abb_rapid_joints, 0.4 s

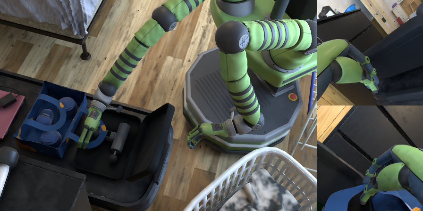R joints -10 102 -24 36 139 37 -158, 906 46 490, 56 29 -77, 54 58 61, 21, tips 15 23 147, 23 57 144, 6 59 144. L joints -16 64 -52 136 147 93 -173, 553 304 618, 54 -7 -84, -77 36 -53, 0, tips 15 -34 146, 23 -45 144, 6 -44 144. Torso joints 290. Camera 1065 834 2019, -29 -45 -84, -88 48 5
T_ROB_R: MoveAbsJ [-9.9,101.6,-23.8,36.4,139.3,37.2,-157.6], vmax, fine, tool0;
T_ROB_R: g_MoveTo 20.5;
T_ROB_R: Set_thumb [14.9,22.6,146.5];
T_ROB_R: Set_index [23.1,57.2,144.4];
T_ROB_R: Set_middle [6.0,59.1,143.9];
T_ROB_L: MoveAbsJ [-15.7,64.3,-52.2,135.7,147.4,93.4,-172.8], vmax, fine, tool0;
T_ROB_L: g_MoveTo 0.0;
T_ROB_L: Set_thumb [14.5,-34.1,145.9];
T_ROB_L: Set_index [22.9,-44.7,143.5];
T_ROB_L: Set_middle [5.8,-44.3,143.6];
Set_torso [290.5];

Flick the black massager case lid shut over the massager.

T_ROB_R: g_MoveTo 4.9;
T_ROB_R: Set_thumb [14.9,30.2,146.5];
T_ROB_R: Set_index [23.2,46.7,143.6];
T_ROB_R: Set_middle [6.0,50.6,144.0];
T_ROB_L: Set_thumb [14.9,-37.0,145.8];
T_ROB_L: Set_index [22.3,-42.3,142.4];
T_ROB_L: Set_middle [5.7,-42.6,142.9];
